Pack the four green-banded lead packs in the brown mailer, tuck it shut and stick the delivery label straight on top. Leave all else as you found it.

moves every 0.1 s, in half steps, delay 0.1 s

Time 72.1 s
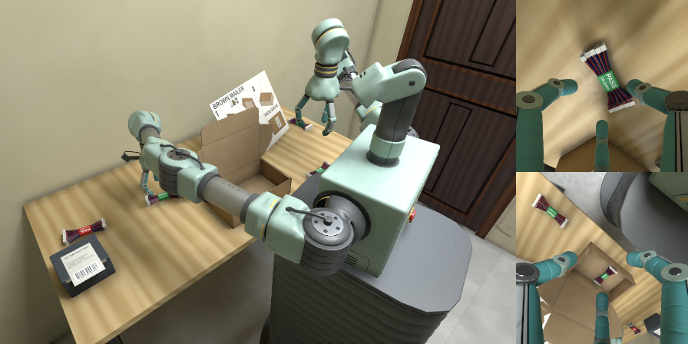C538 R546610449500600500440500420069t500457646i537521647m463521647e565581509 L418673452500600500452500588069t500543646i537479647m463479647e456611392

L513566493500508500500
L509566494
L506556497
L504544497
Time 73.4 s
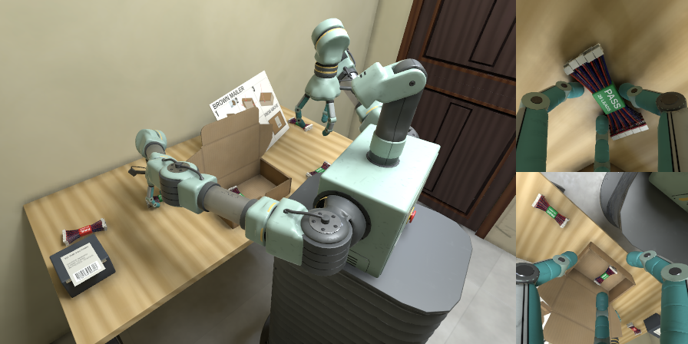C538 R546610449500600500440500420069t500457646i537521647m463521647e565581509 L420688452500600500455500589045t500530647i527484647m474485647e456620392

Lt500494500i489506500m511506500
Lt500498499i498502499m502502499
Lt500495497i496504496m503504496
Lt500491496i493506495m506506495
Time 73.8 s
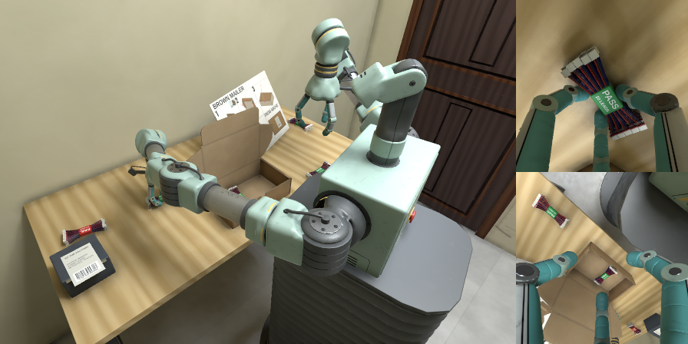C538 R546610449500600500440500420069t500457646i537521647m463521647e565581509 L419688452500600500455500589036t500528647i521486646m480487646e456620392

hold
L504478497t500490497i492506497m507506497
L503438495
L505394495500494502500t500490497i495506498
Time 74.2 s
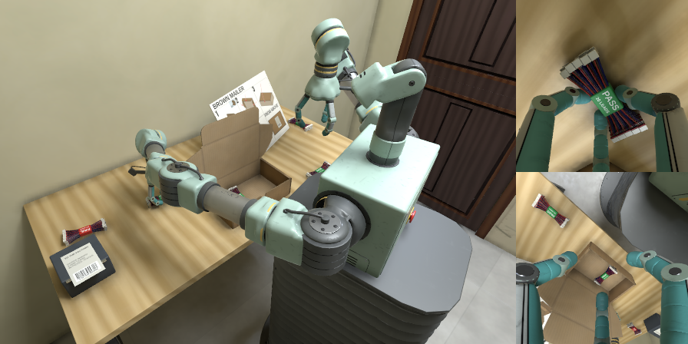C538 R546610450500600500440500420069t500457646i537521647m463521647e565581509 L420685452500600500455501589029t500527646i517487645m484488644e455618391

L509362492502488502500m504505498
L518348486502482500500
L525342481500478500500
L534342475500474500500
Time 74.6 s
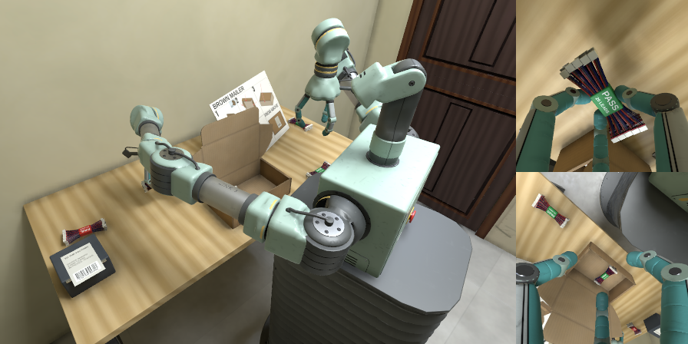C538 R546610449500600500440500420069t500457646i537521647m463521647e565581509 L421664451500600501449499586029t500527647i517487645m484488644e454607388

L543344470500470500500e502412467
L550348464500466500500e504418458
L560352460500464500500
L569358457500460500500
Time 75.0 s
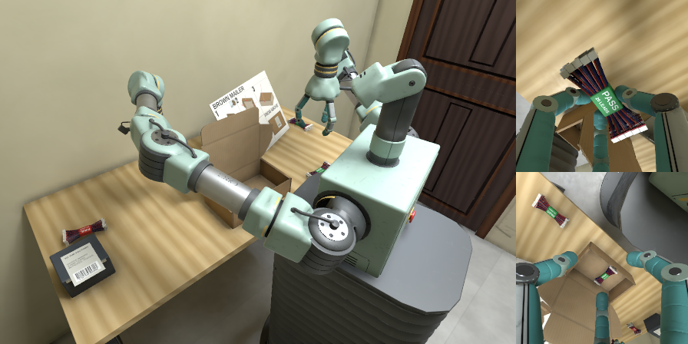C538 R546610449500600500440500420069t500457646i537521647m463521647e565581509 L429635445499600501432499573029t500527647i517487645m484488644e454587379

L579364455500456500500
L591372452502450498500i496507498m504506498
L601382453502444498500
L610400457500438498500
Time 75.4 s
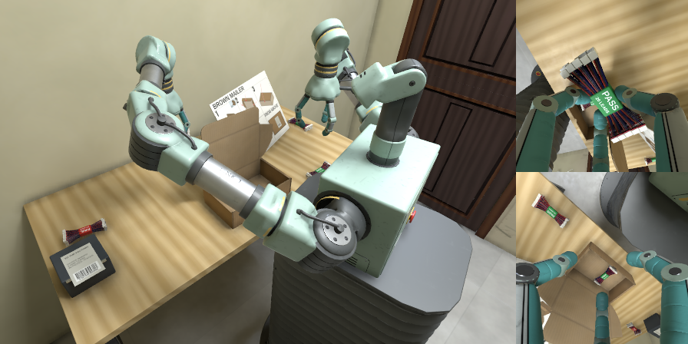C538 R546610449500600500440500420069t500457646i537521647m463521647e565581509 L444613438499600501414498551029t500527647i517487645m484488645e456574370

L615422464500434498500
L616450476500432498500
L612476489500430498500
L608508502500430498500e495524529
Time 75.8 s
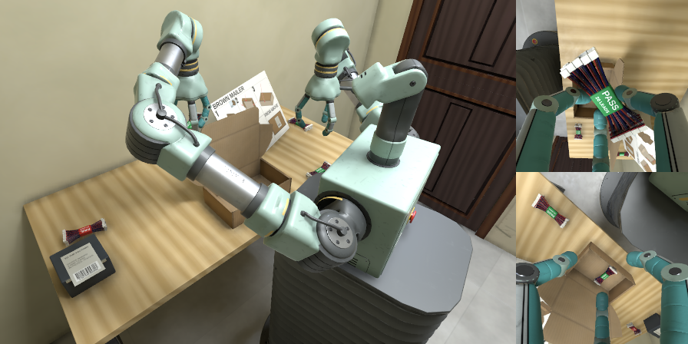C538 R546610449500600500440500420069t500457646i537521647m463521647e565581509 L461603433499600501402498519029t500527647i517487645m484488645e458568366

L605536517500430498500e489548551
L600568532500434498500i496507497m503507498
L594592544500436498500
L585612553500442498500
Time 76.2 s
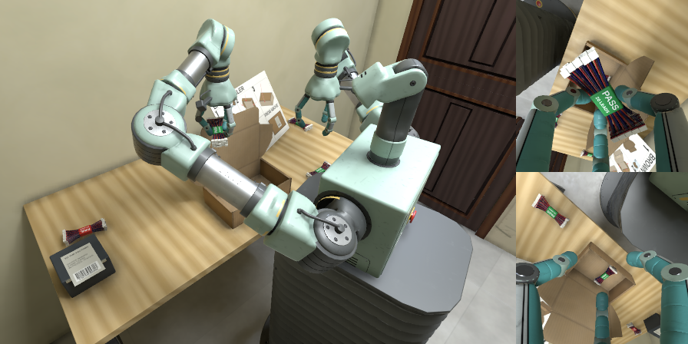C538 R546610449500600500440500420069t500457646i537521647m463521647e565581509 L480612438498600501403499475029t500527647i517488645m484489645e456578376

L578624557500450498500
L568630560500456498500
L562634560500462498500
L554634559502468498500
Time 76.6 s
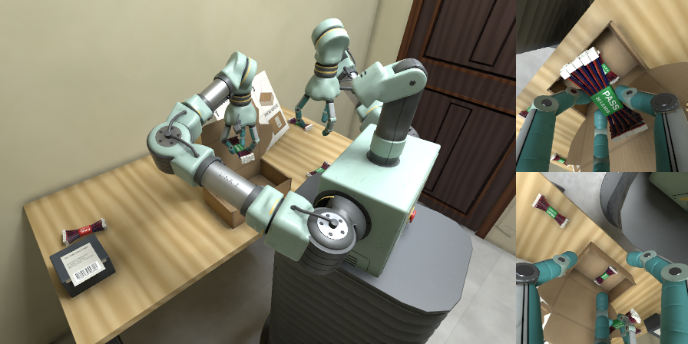C538 R546610450500600500440500420069t500457646i537521647m463521647e565581509 L492635448499600500414499449029t500527647i517488645m484489645e457596391

L548632558502472500500e529616566
L542626553500478500500i498508497
L535614548500482500500
L527586536500488500500
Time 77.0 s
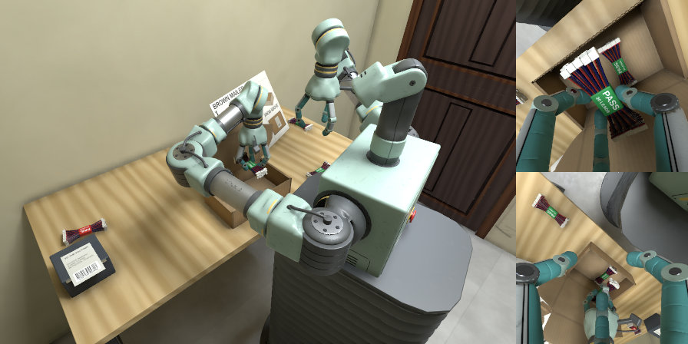C538 R546610450500600500440500420069t500457646i537521647m463521647e565581509 L499655457500600499421499438029t500527647i517488645m484489645e461611400

L514548520502492500500
hold
hold
hold
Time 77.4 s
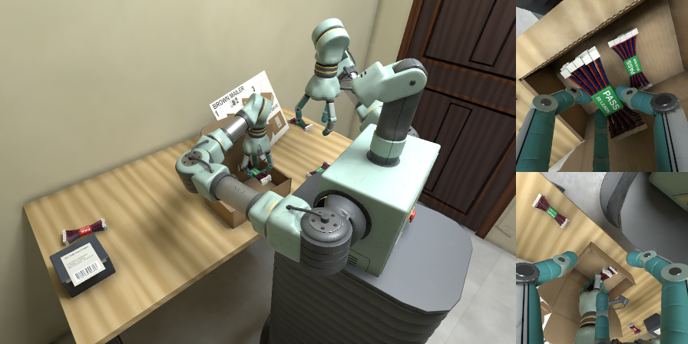C538 R546610450500600500440500420069t500457646i537521647m463521647e565581509 L502663461500600500424500435029t500527647i517488644m484489645e464619403

hold
hold
Li497506498m502506498
hold
L497498496
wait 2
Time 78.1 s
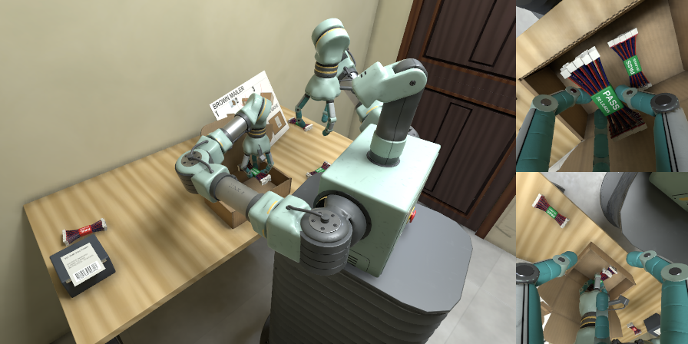C538 R546610450500600500440500420069t500457646i537521647m463521647e565581509 L501663461500600500424500435029t500527647i517488644m484489645e464620403

hold
L500524500
L499554504
L498582509
L498590509
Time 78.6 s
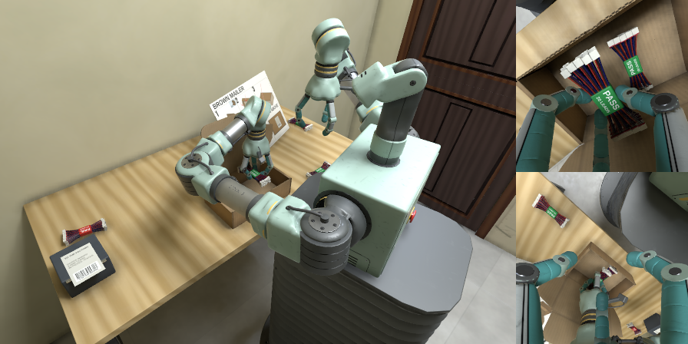C538 R546610450500600500440500420069t500457646i537521647m463521647e565581509 L501669462500600500424500434029t500527647i517488644m484489645e465625403

L497584507
L497574505t500489496i498506499m501507498e506538497
L497556505
L496538503
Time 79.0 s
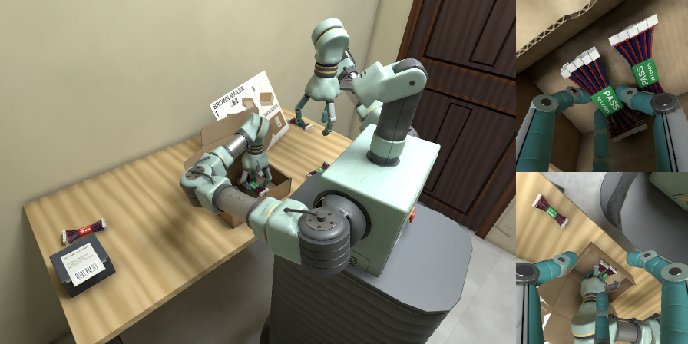C538 R546610450500600500440500420069t500457646i537521647m463521647e565581509 L500683463500600500424500435029t500527647i518488645m484489645e466632403

L498520500
hold
hold
hold
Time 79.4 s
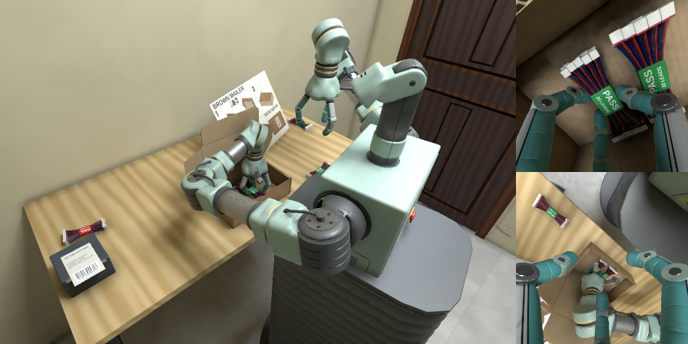C538 R546610450500600500440500420069t500457646i537521647m463521647e565581509 L500687464500600500424500435029t500527647i518488645m484489645e466634402

Lt500495498i499503499m501504499
Lt500499500i500500501m501500500
Lt500501500i501499500m499499500
Lt500502500i503499500m497499500
Lt500504500i504499500m496499500
